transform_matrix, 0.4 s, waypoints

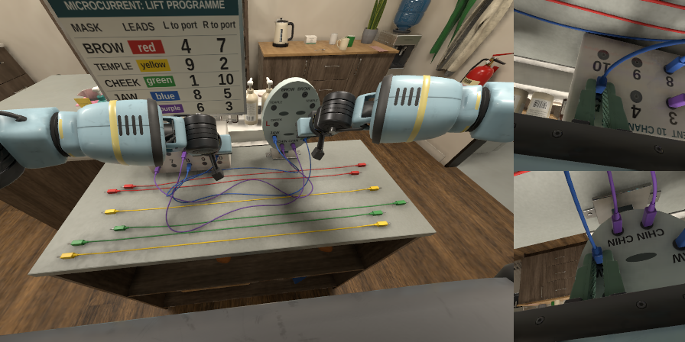R 648 -221 127, 65 0 -76, 0 100 0, 11. L 619 82 105, 64 1 -77, 0 100 1, 11. Base. Camera 164 -8 486, 68 -7 -73, -10 -100 0
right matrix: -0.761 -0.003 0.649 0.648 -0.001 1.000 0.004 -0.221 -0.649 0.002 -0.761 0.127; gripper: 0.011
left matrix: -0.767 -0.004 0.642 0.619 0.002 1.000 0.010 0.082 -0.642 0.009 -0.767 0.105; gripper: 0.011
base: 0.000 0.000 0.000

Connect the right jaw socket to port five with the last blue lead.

right matrix: -0.759 -0.002 0.651 0.648 -0.005 1.000 -0.004 -0.221 -0.651 -0.006 -0.759 0.127; gripper: 0.026
left matrix: -0.768 -0.006 0.641 0.618 0.001 1.000 0.011 0.083 -0.641 0.009 -0.767 0.105; gripper: 0.026
base: -0.001 0.000 0.000
